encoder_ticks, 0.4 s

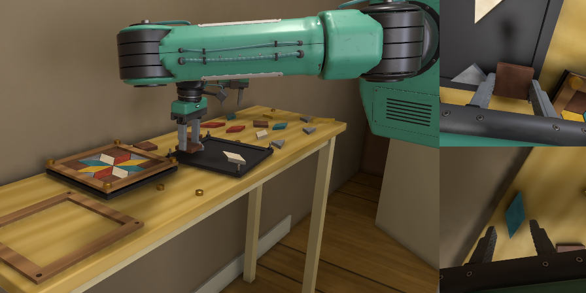R joints 87 26 -101 64 77 -76 85, 781 -243 925, 19 -19 -96, -69 -73 1, 52. L joints 83 40 -97 100 -97 80 -107, 587 183 911, 0 0 -100, -20 98 0, 53. Torso joints 668. Base. Camera -171 976 1280, 60 -73 -33, -76 -64 4
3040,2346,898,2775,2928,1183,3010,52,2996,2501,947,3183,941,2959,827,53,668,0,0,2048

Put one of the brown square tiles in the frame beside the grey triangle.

3027,2351,896,2759,2915,1206,2982,52,2996,2502,947,3184,942,2959,826,43,668,0,0,2048
